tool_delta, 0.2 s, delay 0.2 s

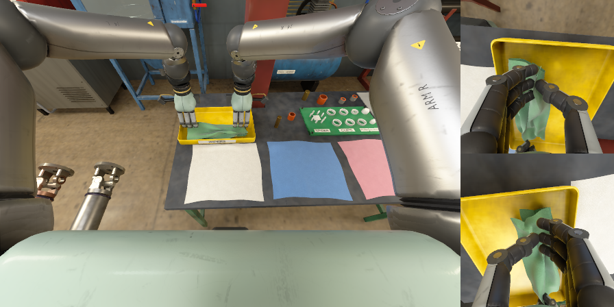R 42 485 467, 0 100 -7, 2 -7 -100, 0, tips 0 -5 143, 23 8 147, 0 8 145, -23 9 146. L -166 484 465, 0 100 -6, -2 6 100, 0, tips 0 6 143, 23 -8 147, 0 -11 146, -23 -8 147. Base. Head 0 57. Camera 534, 0 84 54, 100 0 0

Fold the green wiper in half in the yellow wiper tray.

R492498505504500499526t500481503i500514500m500514502r500514500 Lt500495498i500500500m500506498r500500500 B500500500 E500500
